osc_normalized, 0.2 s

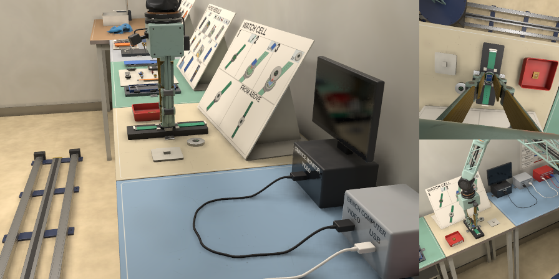R 540 546 49, 0 0 -100, -1 100 0, 29. Base. Camera 419 -565 414, 19 91 -36, 98 -21 0

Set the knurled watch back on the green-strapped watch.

[0.002, -0.003, 0.011, -0.001, 0.000, 0.014, 0.62, 0.000, 0.000, 0.000]
